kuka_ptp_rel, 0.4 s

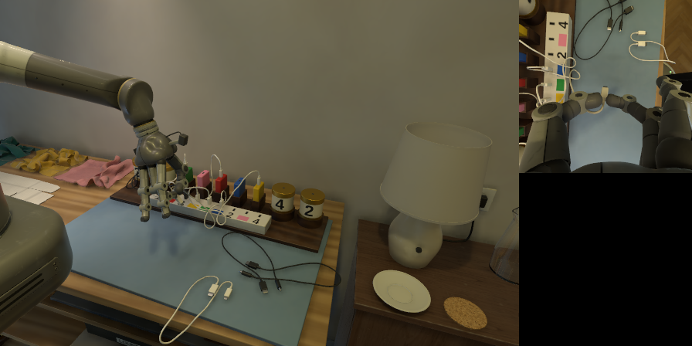R joints -68 78 -72 108 -100 -67 -11, 551 38 178, -1 -39 -92, -100 -3 3, 5, tips 0 -17 160, 30 95 177, 0 11 161, -30 103 174. Torso joints 976. Base. Camera -74 -423 627, 84 30 -45, 36 -93 4

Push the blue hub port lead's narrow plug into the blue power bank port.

PTP_REL {A1 -1.61, A2 11.04, A3 5.57, A4 -6.23, A5 -0.84, A6 1.97, A7 9.53}
GRIP(0.0)
SET_thumb({thumb_x 0.0, thumb_y -1.8, thumb_z 1.6})
SET_index({index_x 0.0, index_y -0.9, index_z -0.1})
SET_middle({middle_x 0.0, middle_y 2.6, middle_z 2.0})
SET_torso({t1 2.3})
